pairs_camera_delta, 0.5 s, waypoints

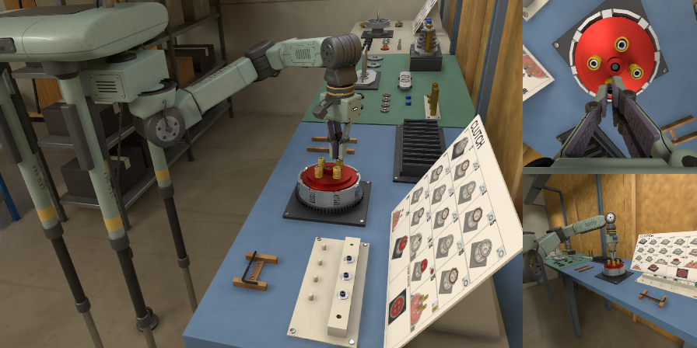R 194 -56 1036, 8 87 49, -65 -32 69, 5. Base. Camera 605, -8 -87 -49

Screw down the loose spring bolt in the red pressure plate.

position x=-2 y=+1 z=+0 rotation rx=+5.6 ry=+59.7 rz=+33.3 grip=+1 | base forward=+0 left=+0 turn_left=+0.0
